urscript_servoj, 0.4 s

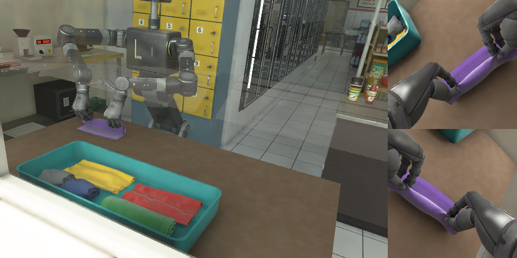R joints 95 24 -122 92 82 -46 64, 461 -62 859, -40 5 -92, 90 20 -38, 2, tips 19 31 125, 21 48 125, 7 49 125, -13 47 122, -28 49 109. L joints 65 34 -81 98 60 -75 64, 445 85 859, -40 -12 -91, -92 7 39, 2, tips 19 -34 125, 21 -52 126, 8 -51 126, -13 -47 122, -28 -49 109. Torso joints 333. Base. Camera 1576 1057 1463, -84 -39 -38, -46 89 9
servoj([1.6645, 0.4174, -2.1272, 1.6090, 1.4371, -0.8095, 1.1191]) # right
rq_move(249) # right
set_thumb([0.019, 0.031, 0.125]) # right
set_index([0.021, 0.048, 0.125]) # right
set_middle([0.007, 0.049, 0.125]) # right
set_ring([-0.013, 0.047, 0.122]) # right
set_little([-0.028, 0.049, 0.109]) # right
servoj([1.1420, 0.5932, -1.4080, 1.7162, 1.0390, -1.3029, 1.1222]) # left
rq_move(250) # left
set_thumb([0.019, -0.034, 0.125]) # left
set_index([0.021, -0.052, 0.126]) # left
set_middle([0.008, -0.051, 0.126]) # left
set_ring([-0.013, -0.047, 0.122]) # left
set_little([-0.028, -0.049, 0.109]) # left
set_torso([0.333])
set_base([0.000, 0.000, 0.0000])

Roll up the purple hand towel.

servoj([1.5508, 0.3165, -2.0263, 1.2540, 1.7843, -0.9926, 0.7353]) # right
rq_move(254) # right
set_thumb([0.020, 0.070, 0.106]) # right
set_index([0.019, 0.028, 0.115]) # right
set_middle([0.005, 0.040, 0.120]) # right
set_ring([-0.012, 0.047, 0.122]) # right
servoj([1.1718, 0.4774, -1.3926, 1.3891, 1.2838, -1.3542, 0.8967]) # left
rq_move(255) # left
set_thumb([0.020, -0.073, 0.106]) # left
set_index([0.019, -0.029, 0.115]) # left
set_middle([0.005, -0.039, 0.120]) # left
set_ring([-0.013, -0.047, 0.121]) # left
set_torso([0.334])
